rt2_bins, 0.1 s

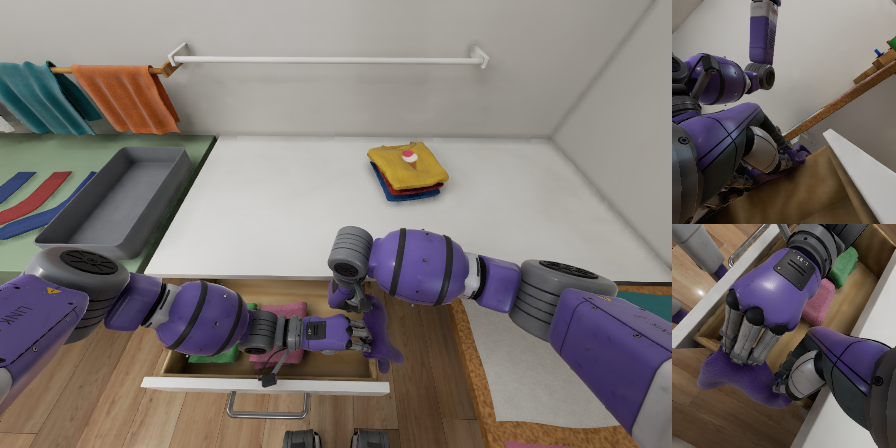R 345 -63 782, -1 -62 -79, 0 79 -62, 1, tips 17 34 125, 21 51 126, 4 48 126, -12 47 121. L 261 -60 783, 0 -74 -67, 0 67 -74, 0, tips 13 -37 124, 21 -52 126, 2 -51 127, -12 -48 122. Base. Head 0 52. Camera 140 0 1356, 62 0 -78, 0 -100 0

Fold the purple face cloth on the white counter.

0 128 128 128 128 128 128 255 128 128 128 128 128 128 128 128 128 128 128 128 128 128 128 128 128 128 255 128 128 128 128 128 128 128 128 128 128 128 128 128 128 128 128 128
